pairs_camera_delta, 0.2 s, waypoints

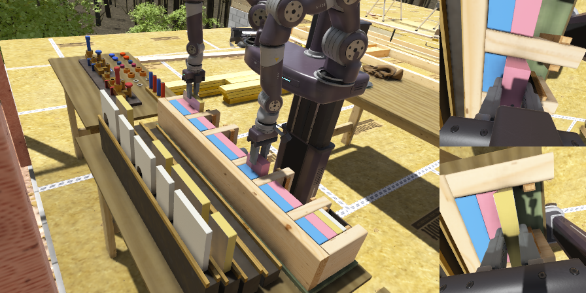R -129 -242 1506, -11 83 55, 83 -23 50, 23. L 135 42 1127, -10 83 55, 83 -23 50, 35. Base. Camera 841, 10 -83 -55

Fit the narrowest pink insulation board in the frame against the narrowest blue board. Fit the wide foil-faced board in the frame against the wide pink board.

R: position x=-1 y=+19 z=+12 rotation rx=+0.0 ry=-0.1 rz=+0.2 grip=-6 | L: position x=-2 y=+20 z=+13 rotation rx=-0.4 ry=-0.1 rz=+0.0 grip=-5 | base forward=+0 left=+0 turn_left=+0.0
